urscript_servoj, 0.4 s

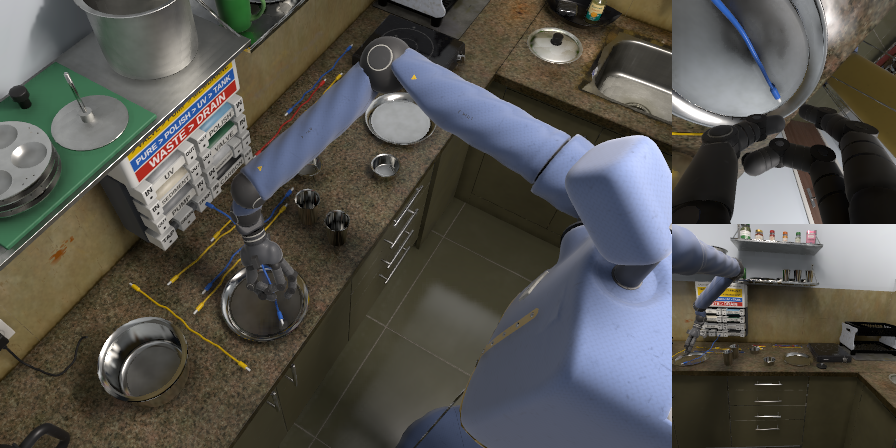R joints 96 11 -128 82 -44 41 -39, 713 64 95, -46 27 -85, -83 -47 30, 0, tips 0 -10 169, 15 29 178, -15 -25 119. Torso joints 859. Base. Camera 200 567 1502, 30 -47 -83, -84 -54 0
servoj([1.6703, 0.1964, -2.2426, 1.4356, -0.7766, 0.7176, -0.6815])
rq_move(255)
set_thumb([0.000, -0.010, 0.169])
set_index([0.015, 0.029, 0.178])
set_middle([-0.015, -0.025, 0.119])
set_torso([0.859])
set_base([0.000, 0.000, 0.0000])

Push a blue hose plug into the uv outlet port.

servoj([1.6112, 0.1660, -2.2491, 1.3641, -0.7652, 0.7505, -0.7767])
set_index([0.015, 0.028, 0.178])
set_base([0.000, 0.000, 0.0002])
